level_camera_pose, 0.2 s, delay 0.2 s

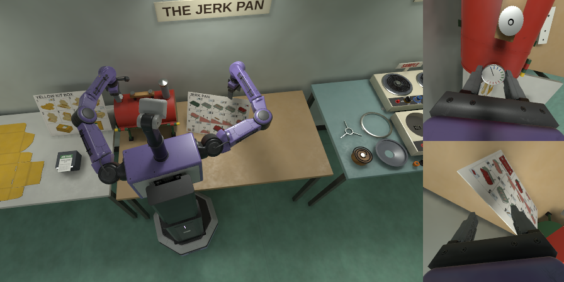R 143 1268 1046, 0 100 0, -63 0 -77, 74. L -580 1268 1017, -1 100 2, 17 2 -99, 48. Base. Camera 1591, 0 88 48, 100 0 0
R536817511500600500437500423074 L355817504499600502517502401048 B500500500

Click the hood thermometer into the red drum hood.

R535817512500600500437500423074 L355822504499600500517500401038
